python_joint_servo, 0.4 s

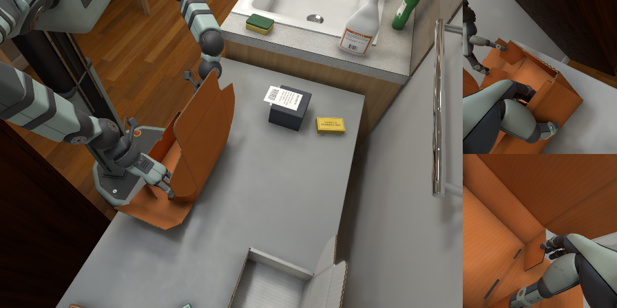R joints 138 60 -22 126 -9 39 -52, 362 -406 95, 1 0 -100, 96 -30 1, 81, tips 14 -8 104, 17 90 103, 3 92 105, -11 87 102. L joints 66 -11 87 49 53 -11 -143, 403 -172 35, -1 0 -100, 33 94 0, 35, tips 13 -17 104, 17 -65 105, 3 -66 105, -11 -62 102. Torso joints 825. Base. Camera 593 -722 773, -7 53 -84, 99 13 0
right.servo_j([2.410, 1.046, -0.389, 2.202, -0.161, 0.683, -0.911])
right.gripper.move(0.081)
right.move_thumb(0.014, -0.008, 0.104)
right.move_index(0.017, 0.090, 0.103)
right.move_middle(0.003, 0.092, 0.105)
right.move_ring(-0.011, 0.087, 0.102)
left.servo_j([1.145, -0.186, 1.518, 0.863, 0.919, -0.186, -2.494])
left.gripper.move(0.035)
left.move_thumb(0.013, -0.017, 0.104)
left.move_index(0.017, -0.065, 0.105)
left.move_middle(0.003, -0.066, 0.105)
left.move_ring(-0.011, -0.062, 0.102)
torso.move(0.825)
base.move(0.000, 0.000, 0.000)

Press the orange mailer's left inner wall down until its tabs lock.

right.servo_j([2.380, 0.956, -0.309, 2.149, 0.023, 0.540, -0.721])
right.move_thumb(0.012, -0.011, 0.103)
right.move_index(0.017, 0.084, 0.106)
right.move_middle(0.004, 0.087, 0.105)
left.servo_j([1.146, -0.184, 1.518, 0.865, 0.919, -0.188, -2.496])
left.gripper.move(0.018)
left.move_thumb(0.014, -0.046, 0.094)
left.move_index(0.017, -0.046, 0.100)
left.move_middle(0.004, -0.057, 0.102)
left.move_ring(-0.010, -0.059, 0.101)
